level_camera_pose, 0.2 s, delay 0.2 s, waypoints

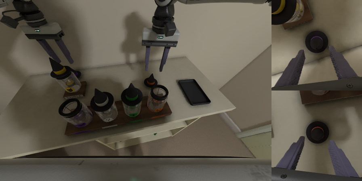R 90 286 364, 1 100 0, -100 1 10, 59. L -384 286 425, 0 100 0, -100 0 1, 59. Base. Head 0 52. Camera 1308, 0 79 61, 100 0 0
R522572341501600500400501510059 L404572356500600500400500501059 B500500500 E500500

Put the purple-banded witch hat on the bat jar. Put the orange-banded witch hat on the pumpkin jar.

R522579341501600500400501509059 L404577356501600500400501501059 E499499
